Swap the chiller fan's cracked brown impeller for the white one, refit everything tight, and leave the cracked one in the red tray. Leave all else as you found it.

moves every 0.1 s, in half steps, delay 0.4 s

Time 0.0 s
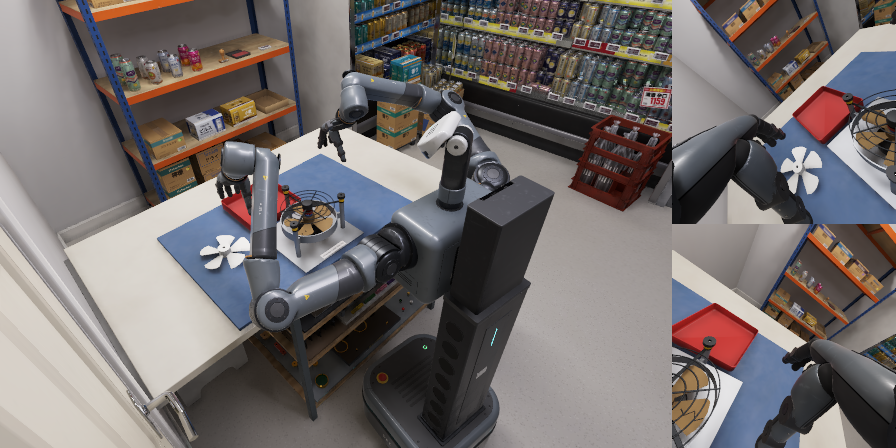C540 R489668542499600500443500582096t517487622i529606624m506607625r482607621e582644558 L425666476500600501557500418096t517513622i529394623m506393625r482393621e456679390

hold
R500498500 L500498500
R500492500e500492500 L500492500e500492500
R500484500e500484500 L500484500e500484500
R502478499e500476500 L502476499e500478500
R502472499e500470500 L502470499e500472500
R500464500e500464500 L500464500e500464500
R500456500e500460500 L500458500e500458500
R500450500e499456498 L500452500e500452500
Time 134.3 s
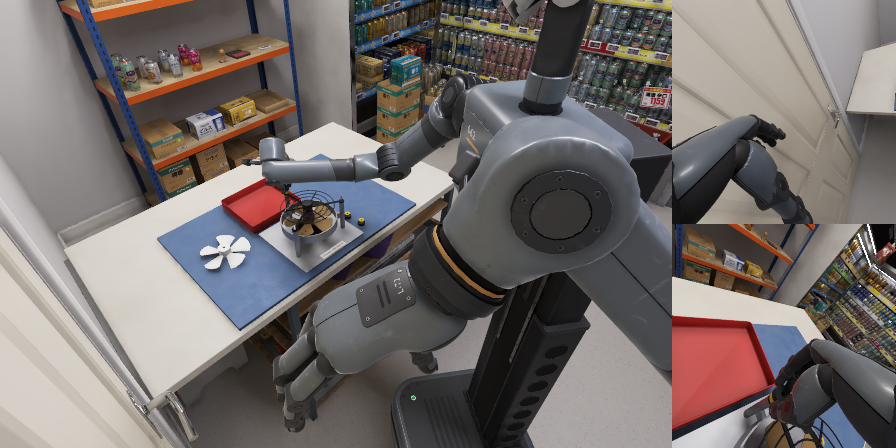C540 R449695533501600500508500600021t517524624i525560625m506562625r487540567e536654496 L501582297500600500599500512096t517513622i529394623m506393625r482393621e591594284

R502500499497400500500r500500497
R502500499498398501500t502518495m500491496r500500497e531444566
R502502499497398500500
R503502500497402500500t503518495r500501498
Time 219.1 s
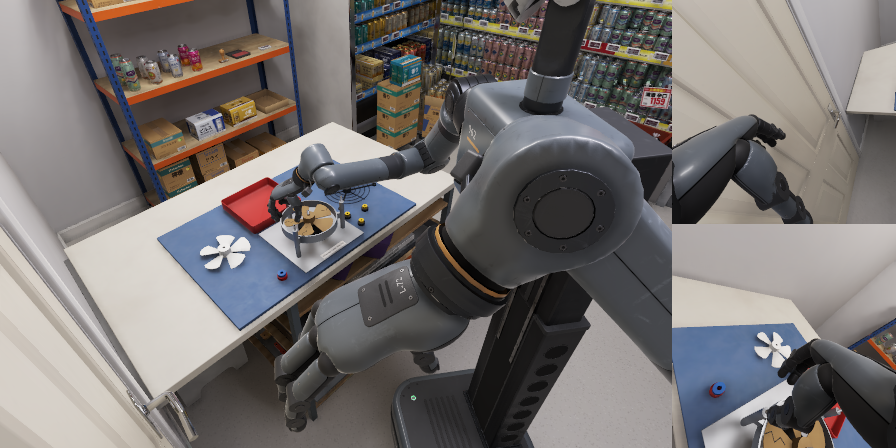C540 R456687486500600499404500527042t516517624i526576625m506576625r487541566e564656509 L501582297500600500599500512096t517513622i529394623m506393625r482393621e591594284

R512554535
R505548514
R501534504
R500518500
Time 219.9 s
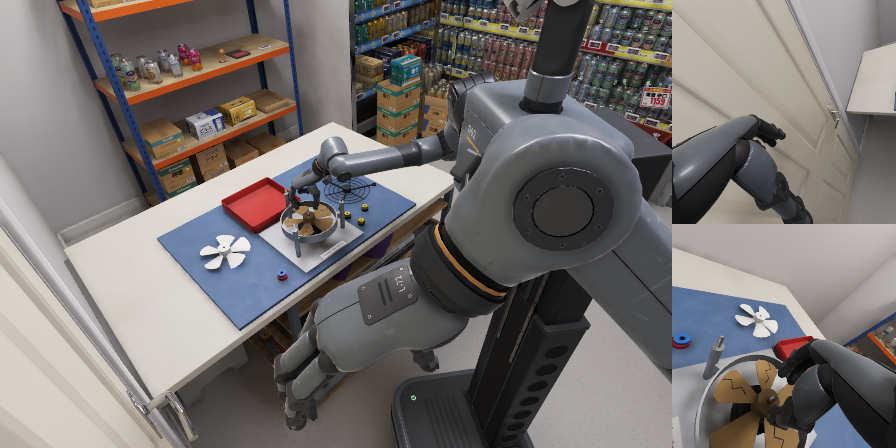C540 R467700512501600500403501524043t516517624i526576625m506576625r487541566e579651514 L501582297500600500599500512096t517513622i529394623m506393625r482393621e591594284

R502510499
R504522499
R504534499
R503538500t500505500i500497500m500497500e502504496
R501530502t500507500i500495500m500494500
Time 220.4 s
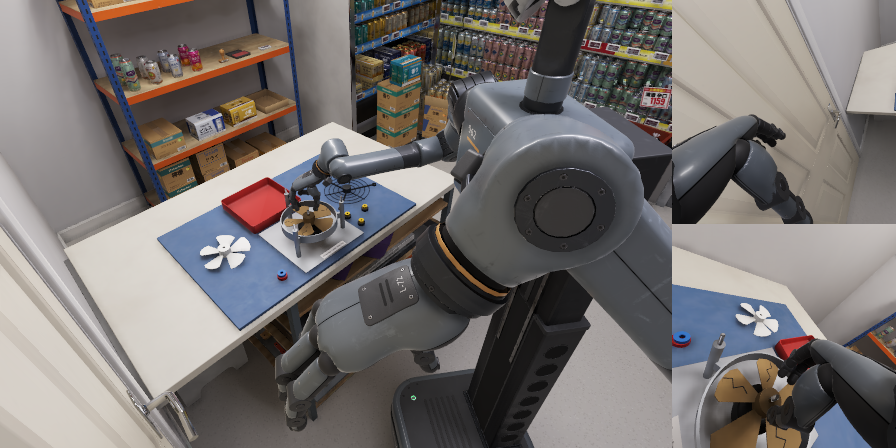C540 R467701512501600500403501524043t516517624i526576625m506576625r487541566e579652514 L501582297500600500599500512096t517513622i529394623m506393625r482393621e591594284

R500518500t500507500
R500508500t500502500i500495500m500494500
Rt501503499i500499500m500499499
R500502500t501509498i500498499m500497498r500500499
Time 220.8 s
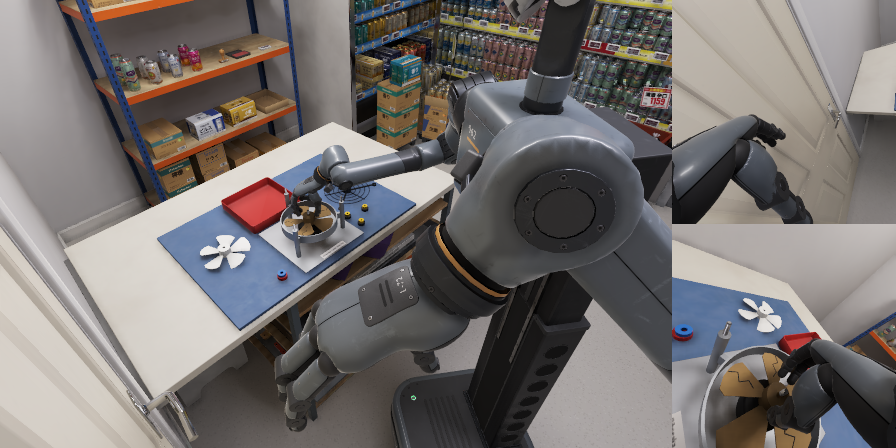C540 R468708512501600500403501524041t516518624i526576625m506576625r487541566e580653513 L501582297500600500599500512096t517513622i529394623m506393625r482393621e591594284

Rt501515497i500496499m500495498r500500497
Ri500494499
Rr500500497
Rm500494498r500500497
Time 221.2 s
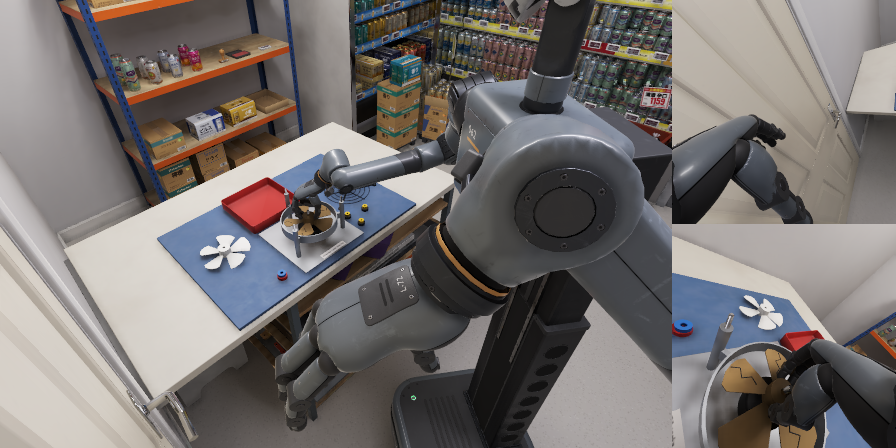C540 R468710512501600500403501524034t516521624i526571625m506571625r487541566e580653512 L501582297500600500599500512096t517513622i529394623m506393625r482393621e591594284

R500488500
R500474500r500500497
R500460500
R500450500r500501497
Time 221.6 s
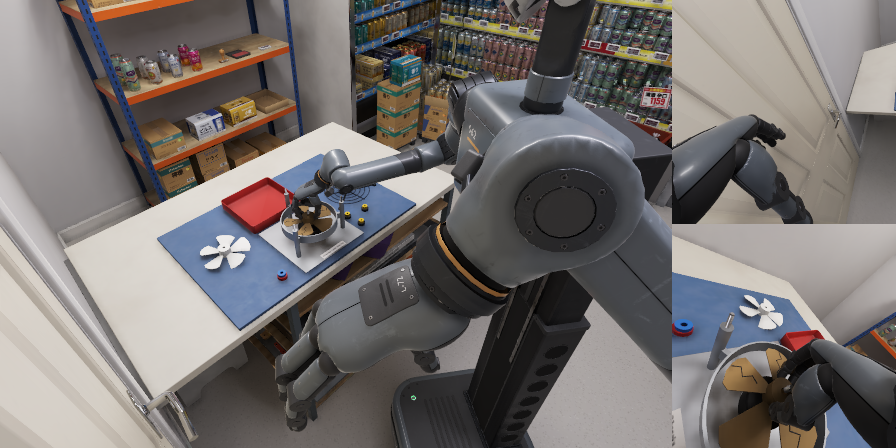C540 R468710512501600500403501524032t516523623i526572624m506571624r487541563e580653512 L501582297500600500599500512096t517513622i529394623m506393625r482393621e591594284

R500444500
R500442500
R495432504500504500500t502513497r500501498
R488426511500508500500
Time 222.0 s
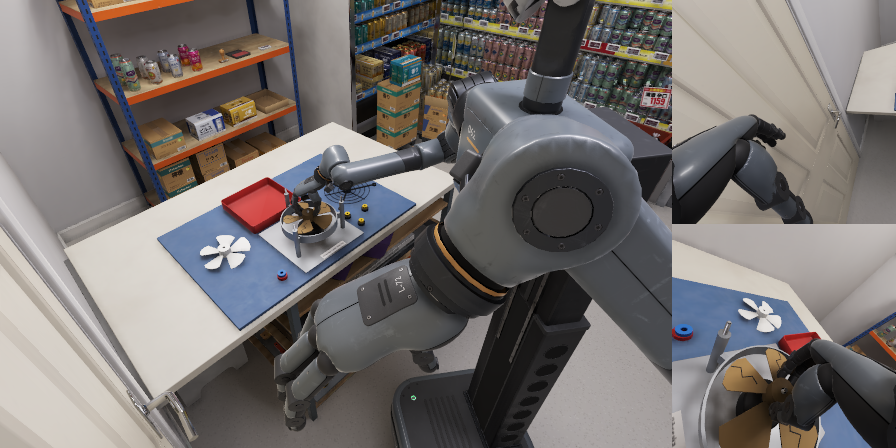C540 R468705512501600500403501524032t516523624i526571625m506571624r487541560e580652514 L501582297500600500599500512096t517513622i529394623m506393625r482393621e591594284

R459438538500512500500
R430460566500516500500
R412480582500516500500
R406494587500514500500
